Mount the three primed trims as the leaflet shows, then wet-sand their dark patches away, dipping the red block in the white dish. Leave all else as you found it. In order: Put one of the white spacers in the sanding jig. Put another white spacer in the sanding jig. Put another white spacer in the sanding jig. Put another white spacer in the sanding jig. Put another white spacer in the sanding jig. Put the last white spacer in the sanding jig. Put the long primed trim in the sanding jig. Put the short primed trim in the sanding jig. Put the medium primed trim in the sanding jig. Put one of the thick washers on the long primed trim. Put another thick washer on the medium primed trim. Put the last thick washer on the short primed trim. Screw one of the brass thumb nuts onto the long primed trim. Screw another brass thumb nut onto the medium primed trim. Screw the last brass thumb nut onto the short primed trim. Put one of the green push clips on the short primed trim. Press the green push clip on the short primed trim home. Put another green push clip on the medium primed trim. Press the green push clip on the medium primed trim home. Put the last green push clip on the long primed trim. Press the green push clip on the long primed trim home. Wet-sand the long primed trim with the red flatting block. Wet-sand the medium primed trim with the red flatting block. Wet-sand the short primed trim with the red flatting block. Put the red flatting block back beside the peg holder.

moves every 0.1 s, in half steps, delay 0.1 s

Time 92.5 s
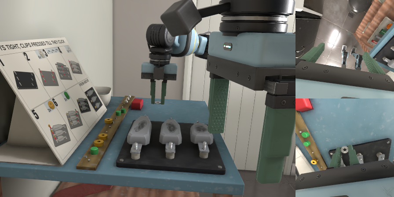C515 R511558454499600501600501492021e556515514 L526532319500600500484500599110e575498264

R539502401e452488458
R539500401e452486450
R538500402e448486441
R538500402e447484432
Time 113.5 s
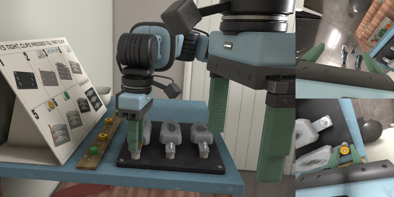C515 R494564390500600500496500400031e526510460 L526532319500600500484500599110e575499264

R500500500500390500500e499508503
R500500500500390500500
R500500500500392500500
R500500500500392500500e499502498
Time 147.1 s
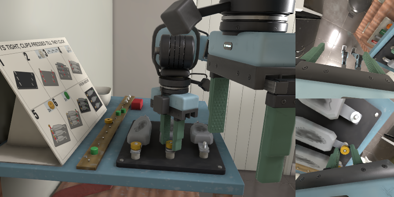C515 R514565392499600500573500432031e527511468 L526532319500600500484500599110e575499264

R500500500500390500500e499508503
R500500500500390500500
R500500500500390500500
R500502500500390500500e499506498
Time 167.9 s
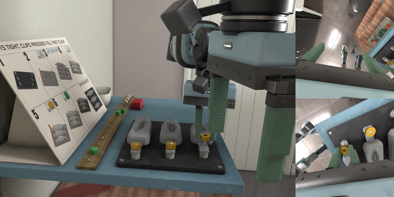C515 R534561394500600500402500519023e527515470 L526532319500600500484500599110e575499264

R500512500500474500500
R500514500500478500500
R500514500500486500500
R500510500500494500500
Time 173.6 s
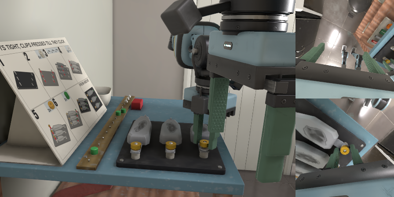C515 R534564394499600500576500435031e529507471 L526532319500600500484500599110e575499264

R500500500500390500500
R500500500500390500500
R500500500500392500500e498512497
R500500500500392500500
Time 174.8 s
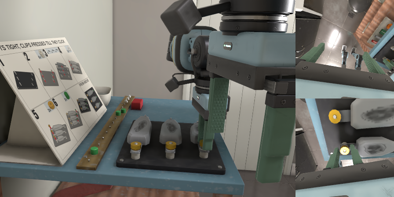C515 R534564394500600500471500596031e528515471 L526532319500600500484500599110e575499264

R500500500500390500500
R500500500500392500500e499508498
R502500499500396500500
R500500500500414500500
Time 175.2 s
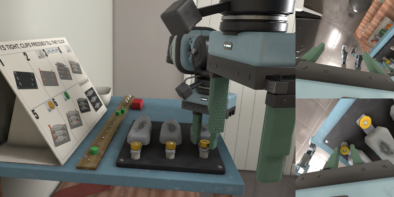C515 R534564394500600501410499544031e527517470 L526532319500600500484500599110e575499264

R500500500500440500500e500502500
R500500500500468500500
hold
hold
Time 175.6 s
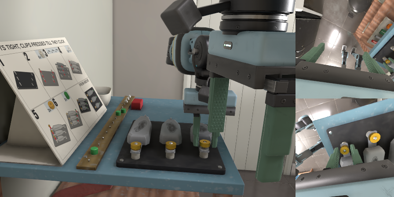C515 R534564394499600501400499507031e527517470 L526532319500600500484500599110e575499264

R500500500500500500469
hold
hold
hold
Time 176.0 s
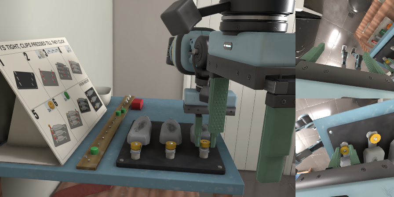C515 R534564394499600501400499507023e527517470 L526532319500600500484500599110e575499264

R500500500500506500500
R500500500500534500500
R500500500500566500500
R500500500500590500500e501490502
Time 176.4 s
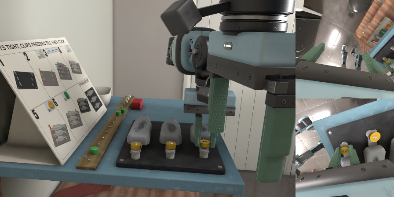C515 R534564394499600501402499518023e527517470 L526532319500600500484500599110e575499264

R500500500500602500500
R500500500500608500500e502488506
R500500500500610500500
R500500500500610500500
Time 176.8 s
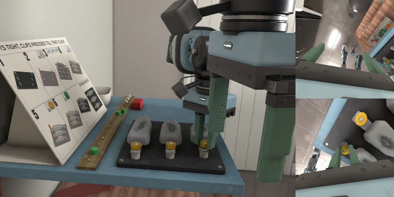C515 R534564394500600500448500585023e528515471 L526532319500600500484500599110e575499264

R500500500500608500500e502488499
R500500500500608500500
R500500500500610500500
R500500500501610502500e502484499
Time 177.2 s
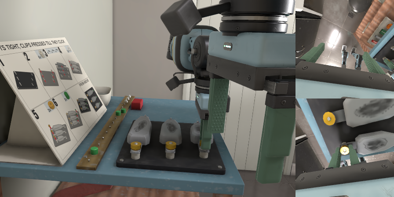C515 R534565394500600500517500598023e528513471 L526533319500600500484500599110e575499264

R500500500501610502500
R500500500500608500500
R500500500500608500500e502488499
R500500500500610500500
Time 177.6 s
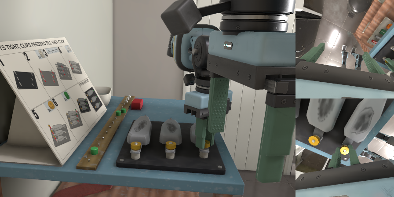C515 R534565394500600500589500545022e528510471 L526532319500600500484500599110e575499264

R500500500500610500500e501488502
R500500500500608500500
R500500500500608500500e503486501
R500500500500610500500
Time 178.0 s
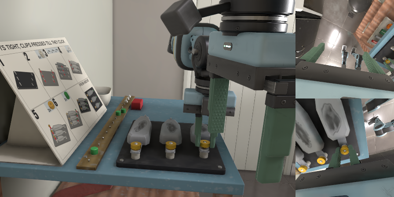C515 R534565394500600500597500474022e529509471 L526533319500600500484500599110e575499264

R500500500500610500500e503486501
R498500501500610500500
R498500501501610502500e503482498
R498500501501608502500
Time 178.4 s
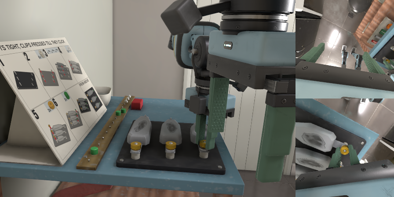C515 R534565394500600500546500411022e529506471 L526532319500600500484500599110e575499264

R498500501501608502500e503484498
R498500501501610502500
R498500501501610502500e505478497
R498500501501608502500
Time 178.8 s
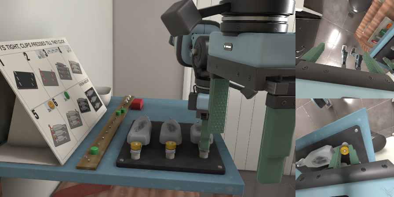C515 R534565394500600500466500406022e530502471 L526533319500600500484500599110e575499264

R498500501501604502500
R498500501500586500500
R498500501500562500500e503488498
R498500501501532502500
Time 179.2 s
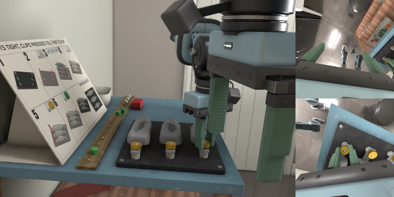C515 R534565394500600500409500459022e531498470 L526532319500600500484500599110e575499264

hold
hold
R498500501500500500500
R498500501500500500510
R498500501500500500509
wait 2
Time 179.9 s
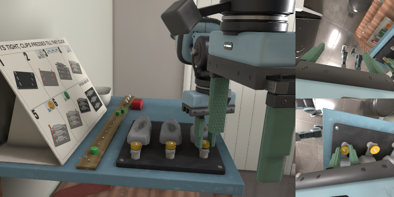C515 R534565394499600500405500468022e531498470 L526532319500600500484500599110e575499264

hold
hold
R502500499500494500500
R502500499500466500500
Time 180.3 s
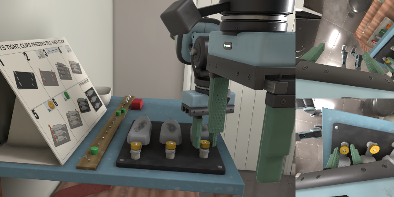C515 R534565394499600500405499468031e531498470 L526532319500600500484500599110e575499264

R500500500500434500500
R500500500500410500500e498508501
R500500500500398500500
R500500500500392500500
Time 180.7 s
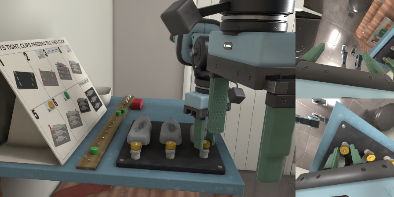C515 R534565394499600500435499424031e530501470 L526533319500600500484500599110e575499264

R500500500500390500500
R500500500500390500500e497512499
R500500500500392500500
R500500500500392500500
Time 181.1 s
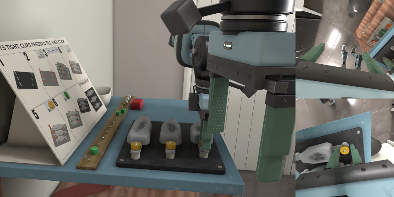C515 R534565394499600500512500401031e529504471 L526532319500600500484500599110e575499264

R500502500500390500500e497514499
R500502500500390500500
R500500500500392500500
R500498500500390500500e497512499
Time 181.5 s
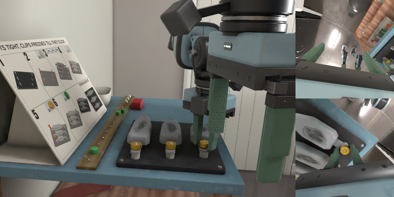C515 R534565394500600499575500434031e529507471 L526533319500600500484500599110e575499264

R500500500500390500500
R500500500501390502500e498510497
R500502500501392502500
R500500500500392500500e499508498
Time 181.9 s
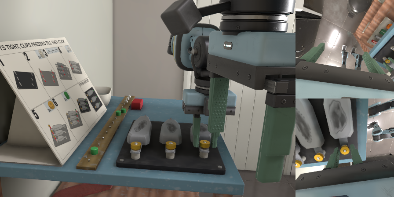C515 R534565394499600500599501511031e528510471 L526532319500600500484500599110e575499264

R500500500500390500500
R500500500500390500500
R500500500500392500500e499508498
R500500500500392500500
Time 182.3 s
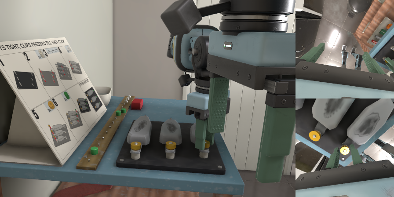C515 R534565394500600500559500580031e528513471 L526532319500600500484500599110e575499264

R500500500500390500500
R500500500500390500500e499508498
R500500500500390500500
R500500500500390500500
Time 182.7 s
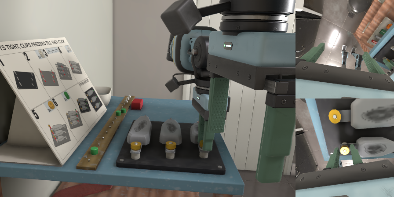C515 R534565394500600500471500596031e528515471 L526532319500600500484500599110e575499264

R500500500500392500500e499508498
R500500500500392500500
R500500500500394500500
R500500500500414500500e500502500
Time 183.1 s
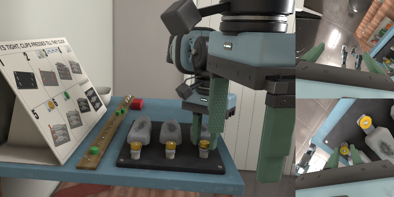C515 R534565394500600500410500544031e527517470 L526532319500600500484500599110e575499264

R500500500500440500500
R500500500500468500500
hold
hold
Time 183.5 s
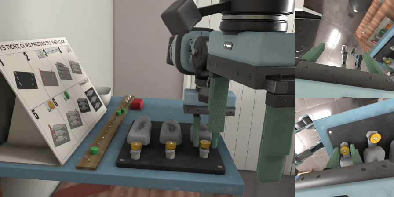C515 R534565394500600500400500507031e527517470 L526532319500600500484500599110e575499264

R500500500500500500469
hold
hold
hold
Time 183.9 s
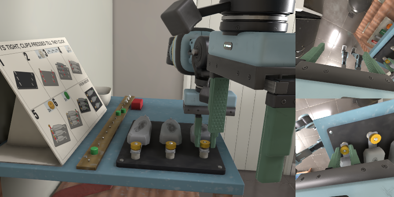C515 R534565394500600500400500506024e527517470 L526532319500600500484500599110e575499264

R500500500500506500500
R500500500500534500500
R500500500500566500500
R500500500500590500500
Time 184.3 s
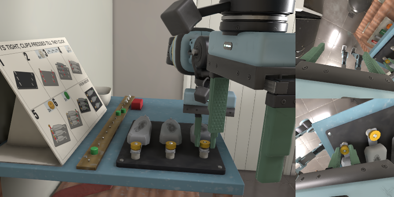C515 R534565394500600500405500532024e527517470 L526532319500600500484500599110e575499264

R500500500500602500500e501490502
R500500500500608500500
R500500500500608500500e502486499
R500500500500608500500
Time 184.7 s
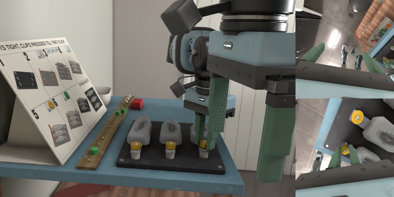C515 R534565394500600500456500590024e528515471 L526532319500600500484500599110e575499264

R500500500500610500500
R500500500500610500500e502488499
R500500500500610500500
R500500500500610500500
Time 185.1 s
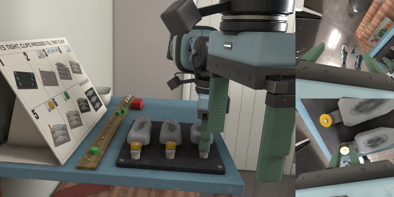C515 R534565394500600500527500596024e528514471 L526532319500600500484500599110e575499264

R500500500500608500500e502488499
R500500500500608500500
R500500500500610500500e502486503
R500500500500610500500
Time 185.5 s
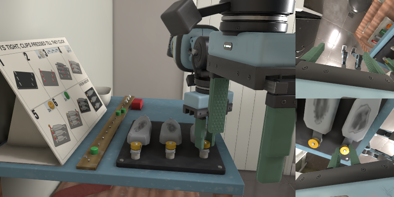C515 R534565394500600500593501536024e528511471 L526532319500600500484500599110e575499264

R500500500500608500500e502486499
R500500500500608500500
R500500500500610500500
R500500500500610500500e503482498
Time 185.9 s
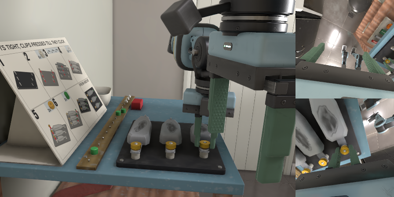C515 R534565394499600500594500465024e529509471 L526532319500600500484500599110e575499264

R500500500500610500500
R500500500500610500500
R498500501500608500500e503486498
R498500501500608500500
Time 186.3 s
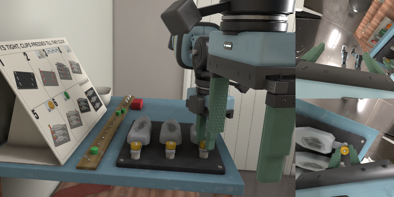C515 R534565394499600500537500407024e529506471 L526532319500600500484500599110e575499264

R498500501500610500500
R498500501500610500500e504480499
R498500501500610500500
R498500501500608500500
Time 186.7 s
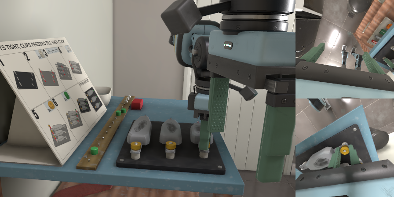C515 R534565394499600500448500415024e530501470 L526532319500600500484500599110e575499264

R498500501500604500500
R498500501500586500500e505482497
R498500501500562500500
R498500501500532500500
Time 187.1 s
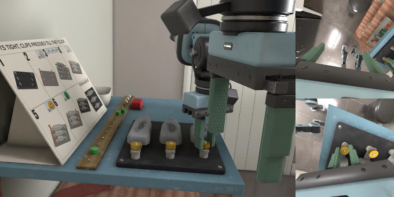C515 R534565394500600500409500459024e531499470 L526532319500600500484500599110e575499264

R498500501500510500500
hold
hold
R498500501500500500510
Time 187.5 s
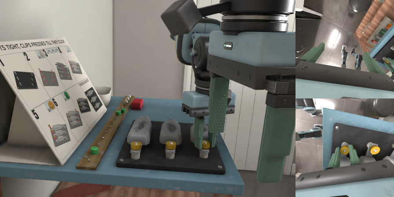C515 R534565394500600500405500467024e531498470 L526532319500600500484500599110e575499264

R498500501500500500507
R500500500
hold
R502500499500480500500
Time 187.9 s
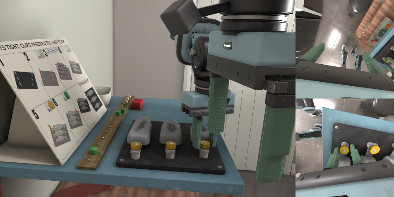C515 R534565394500600500405500468031e531498470 L526532319500600500484500599110e575499264

R500500500500450500500
R500500500500422500500
R500500500500404500500e497510499
R500500500500396500500
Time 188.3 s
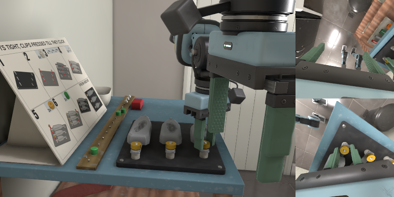C515 R534565394499600500435500424031e530501470 L526532319500600500484500599110e575499264

R500500500500394500500
R500502500500394500500
R500500500500392500500e497514499
R500500500500392500500
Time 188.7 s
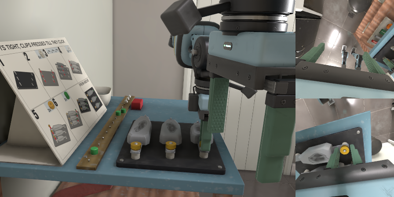C515 R534565394499600500500500400031e529504471 L526532319500600500484500599110e575499264

R500498500501394502500e497510499
R500500500500394500500
R500502500500392500500
R500502500500394500500e499510503
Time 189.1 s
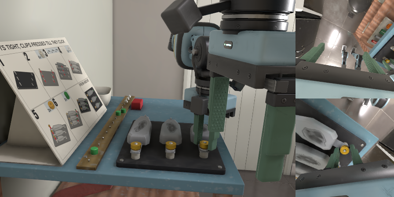C515 R534565394499600500573500431031e529507471 L526532319500600500484500599110e575499264

R500500500500394500500
R500498500500394500500
R500500500500394500500e498510501
R500502500500392500500
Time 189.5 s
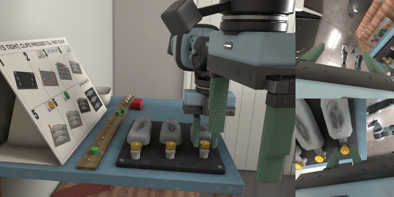C515 R534565394500600499600500505031e528510471 L526532319500600500484500599110e575499264

R500500500500392500500
R500500500500394500500e499506498
R500500500501394502500
R500500500500392500500
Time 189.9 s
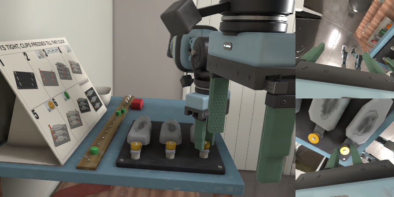C515 R534565394500600500557500582031e528512471 L526532319500600500484500599110e575499264

R500500500500392500500
R500500500500394500500e499506498
R502500499500394500500
R500500500500394500500
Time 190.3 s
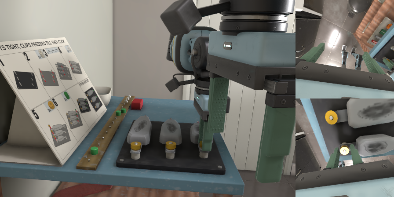C515 R534565394500600500490500599031e528514471 L526532319500600500484500599110e575499264

R500500500500392500500e499508498
R500500500500392500500
R500500500500394500500
R500500500500406500500e499506503
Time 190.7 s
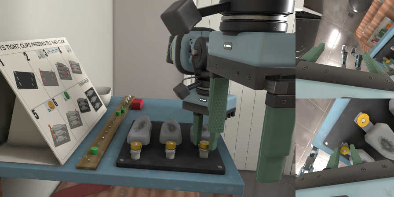C515 R534565394500600500415500553031e527517470 L526532319500600500484500599110e575499264

R500500500500428500500
R500500500500454500500
R500500500500480500500
hold
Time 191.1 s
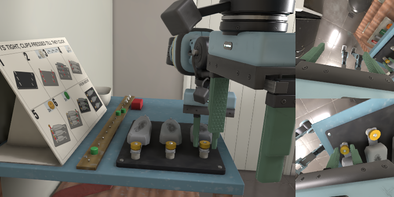C515 R534565394499600500402499518031e527518470 L526532319500600500484500599110e575499264

hold
R500500500500500500469
hold
hold
hold
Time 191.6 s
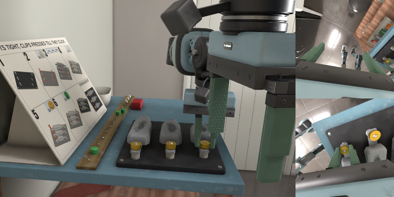C515 R534565394499600500402499517022e527518470 L526532319500600500484500599110e575499264

hold
hold
R500500500500534500500
R500500500500570500500e501492504
R500500500500590500500
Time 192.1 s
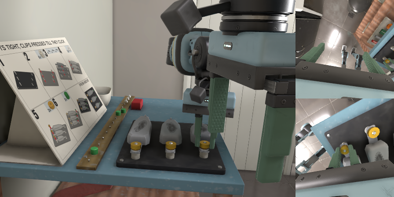C515 R534565394499600500406499535022e527518470 L526532319500600500484500599110e575499264

R500500500500602500500
R500500500500608500500e501490502
R500500500500608500500
R500500500500608500500e502488499
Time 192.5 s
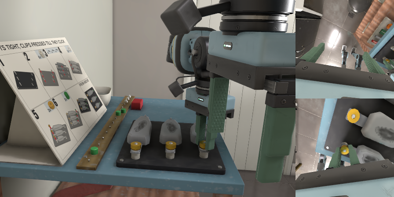C515 R534565394500600500457500590022e527516470 L526532319500600500484500599110e575499264

R500500500500608500500
R500500500500608500500
R500500500500610500500e502486503
R500500500500610500500
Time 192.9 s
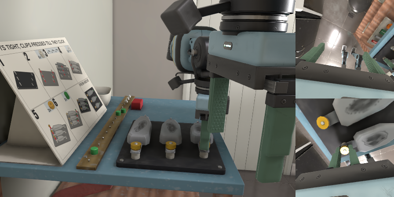C515 R534565394500600500546500589022e528513471 L526532319500600500484500599110e575499264

R500500500500608500500
R500500500500608500500e502488499
R500500500500608500500
R500500500501608502500
